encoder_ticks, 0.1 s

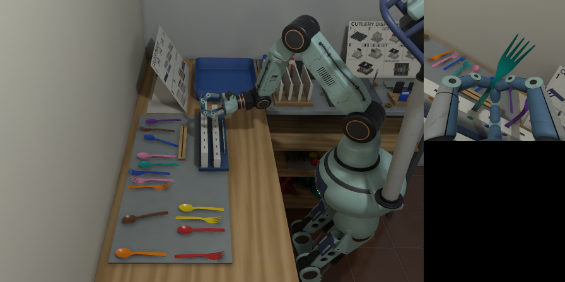R joints 36 38 122 -48 -73 105, 560 -204 1041, 97 17 -15, 16 -99 -2, 6, tips 0 -14 132, 7 6 129, -7 6 130. Torso joints 303. Base. Camera 530 1086 1973, -1 -76 -65, -100 0 2
2459,2478,3432,1498,1217,3248,6,0,-14,132,7,6,129,-7,6,130,303,0,0,2048

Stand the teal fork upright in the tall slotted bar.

2459,2482,3431,1499,1215,3246,0,0,-9,129,4,3,127,-5,2,127,303,0,0,2048
